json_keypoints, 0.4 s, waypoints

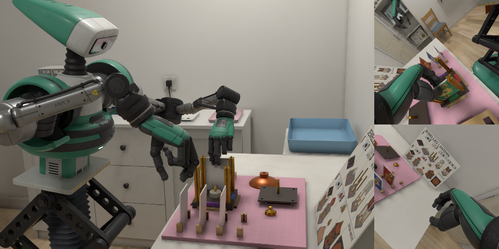R 441 -345 264, 0 0 -100, 97 26 0, 24, tips 15 27 124, 23 66 125, 6 66 125, -10 40 66, -22 39 60. L 438 136 134, -1 -6 -100, 5 100 -6, 5, tips 15 -37 125, 24 -57 125, 7 -55 126, -10 -42 60, -21 -40 54. Base. Camera 700 -1192 585, -25 94 -24, 97 25 -4
{"right": {"points": [441.5, -345.5, 383.5, 419.8, -350.9, 263.6, 462.0, -339.6, 263.4], "thumb": [15.1, 27.3, 124.3], "index": [23.4, 66.1, 124.9], "middle": [6.0, 65.9, 125.4], "ring": [-10.0, 39.8, 66.5], "little": [-21.5, 39.4, 60.0]}, "left": {"points": [439.6, 144.0, 254.0, 439.1, 148.6, 133.4, 437.9, 124.2, 135.0], "thumb": [15.0, -36.6, 125.2], "index": [23.6, -57.1, 125.2], "middle": [6.6, -55.3, 125.8], "ring": [-10.1, -41.7, 60.1], "little": [-21.4, -40.3, 54.3]}, "base": [0.0, 0.0, 0.000]}

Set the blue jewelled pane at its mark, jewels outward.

{"right": {"points": [441.4, -345.5, 383.6, 419.4, -351.0, 263.7, 462.1, -339.5, 263.6], "thumb": [15.1, 27.4, 124.3], "index": [23.9, 66.6, 124.7], "middle": [6.0, 66.1, 125.5], "ring": [-10.0, 39.8, 66.6], "little": [-21.3, 39.4, 60.1]}, "left": {"points": [439.0, 121.5, 289.0, 437.5, 137.0, 167.9, 440.5, 92.4, 170.4], "thumb": [15.0, -26.6, 124.2], "index": [23.5, -66.4, 125.2], "middle": [6.6, -66.3, 124.8], "ring": [-10.1, -41.7, 63.0], "little": [-21.4, -39.3, 58.5]}, "base": [-0.2, 0.1, 0.000]}
